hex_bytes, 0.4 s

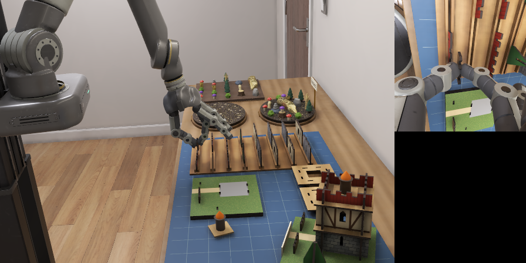R -44 529 1255, 25 97 0, 97 -25 -3, 0, tips 0 -12 175, 30 100 174, 0 8 178, -30 99 175. Base. Camera 624, -3 37 93, 100 8 0

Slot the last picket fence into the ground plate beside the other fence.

3F07FA87B6FE80480CFFF8008008008007F38048008008008007E8809800800800
